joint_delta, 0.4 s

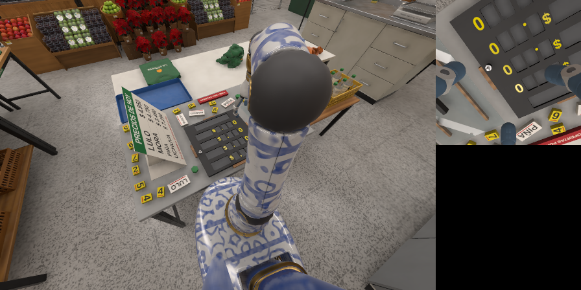R joints -23 7 -47 105 5 70 -66, 418 -133 224, 0 0 -100, 76 65 0, 86, tips 0 -55 147, 42 24 147, -42 24 147. Torso joints 509. Base. Camera 7 130 670, 52 -17 -84, -30 -95 0

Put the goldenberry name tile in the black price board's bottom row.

R419609471465599465878476t500513499i485491497m515491497
